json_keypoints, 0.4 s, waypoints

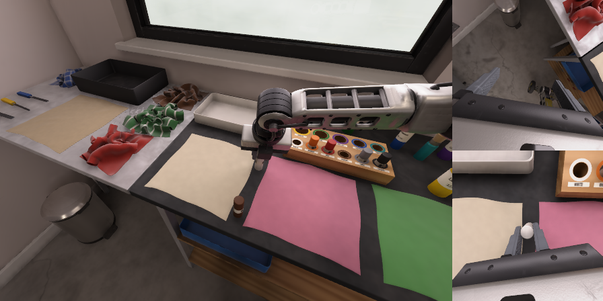R 466 -158 55, 33 -10 -94, -27 -96 0, 23. L 294 441 208, 25 5 -97, 17 -99 0, 110. Base. Head -8 45. Camera 121 -11 438, 70 -10 -71, -14 -99 0
{"right": {"points": [426.3, -146.6, 168.1, 471.5, -137.4, 55.3, 459.9, -178.8, 55.4]}, "left": {"points": [263.6, 435.2, 323.7, 305.2, 376.7, 207.7, 283.1, 504.8, 207.9]}, "base": [0.0, 0.0, 0.000], "head": [-0.138, 0.786]}

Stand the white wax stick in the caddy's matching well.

{"right": {"points": [426.3, -146.7, 198.1, 471.1, -138.8, 85.3, 460.3, -177.4, 85.4]}, "left": {"points": [263.0, 434.9, 323.9, 305.1, 376.7, 207.9, 282.2, 504.7, 208.2]}, "base": [0.1, 0.0, 0.000]}
